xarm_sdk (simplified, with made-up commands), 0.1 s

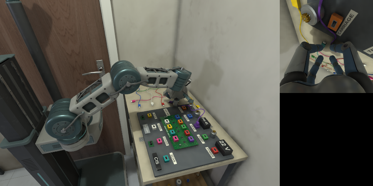R 625 66 39, 18 52 -84, -93 37 2, 36, tips 0 -27 158, 28 0 158, 0 28 157, -27 0 158. Base. Camera 295 -598 562, 14 82 -56, 98 -20 -5
arm.set_servo_cartesian([625.0, 65.7, 39.0, 178.3, 33.3, -112.4])
arm.set_gripper_position(190)
arm.move_thumb(0.0, -27.2, 157.6)
arm.move_index(27.6, 0.0, 157.5)
arm.move_middle(0.0, 27.6, 157.4)
arm.move_ring(-27.2, 0.0, 157.8)
base.move(0.0, 0.0, 0.0)

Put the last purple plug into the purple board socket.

arm.set_servo_cartesian([621.4, 64.4, 51.9, 176.3, 32.2, -112.7])
arm.move_thumb(0.0, -27.3, 157.6)
arm.move_index(27.3, 0.0, 157.6)
arm.move_middle(0.0, 27.7, 158.1)
arm.move_ring(-27.5, 0.0, 157.8)
